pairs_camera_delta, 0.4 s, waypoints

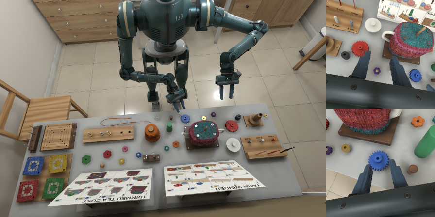R 113 3 1075, 39 85 36, -84 48 -23, 35. L 351 -65 939, 8 94 32, -100 9 -2, 40. Base. Camera 1052, -2 -44 -90

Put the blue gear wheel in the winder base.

R: position x=+13 y=+7 z=+3 rotation rx=-0.2 ry=-0.8 rz=-2.1 | L: position x=+0 y=+0 z=+0 | base forward=+0 left=+0 turn_left=+0.0
